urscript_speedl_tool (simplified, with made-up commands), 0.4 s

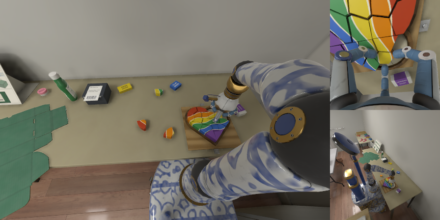R 261 500 332, 0 100 0, 59 0 81, 40, tips 0 -28 132, 24 14 133, -24 14 133. Base. Camera 535, 0 81 59, 100 0 0

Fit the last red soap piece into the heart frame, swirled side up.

speedl(in_tool([0.004, -0.003, -0.036, 0.00, 0.00, 0.00]), a=5)
rq_move(174)
set_thumb([0.000, -0.006, 0.000])
set_index([0.003, 0.002, 0.000])
set_middle([-0.004, 0.002, 0.000])
set_base([0.000, 0.000, 0.000])
